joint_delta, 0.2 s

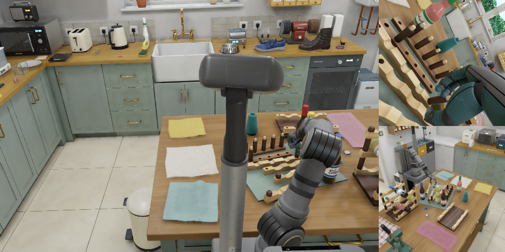R joints 69 20 47 103 6 24 -52, 523 -186 151, 11 -22 -97, 97 24 6, 34, tips 12 16 105, 20 63 105, 5 63 105. Torso joints 579. Base. Camera -539 232 908, 86 2 -51, 0 -100 -4

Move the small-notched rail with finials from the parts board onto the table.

R760428745700605383309501t500500500i500500500m500500500 B500500500
